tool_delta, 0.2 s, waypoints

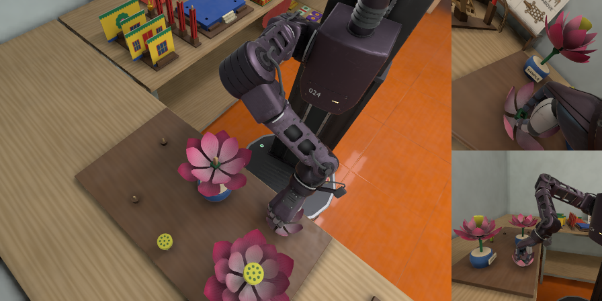R 177 704 214, -2 100 -2, -66 -2 -75, 7, tips 12 25 104, 13 53 106, 5 37 61, -8 34 54, -18 33 49. Base. Camera 752, 3 86 52, 100 -4 0

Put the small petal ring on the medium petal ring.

R499500503500500500493t501503499i501497499m500500498r500500498l501500498 B500500500
